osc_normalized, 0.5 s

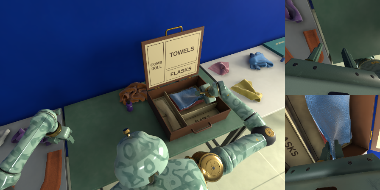R 531 -525 95, 51 0 -86, 86 0 51, 14. L 503 297 193, 9 0 -100, -49 -87 -5, 59. Base. Camera 17 48 924, 62 -22 -75, -38 -93 -5

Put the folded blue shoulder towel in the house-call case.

[0.038, -0.006, -0.011, 0.001, 0.342, 0.002, 0.75, 0.000, 0.000, 0.000, 0.000, 0.000, 0.000, -0.07, 0.000, 0.000, 0.000]
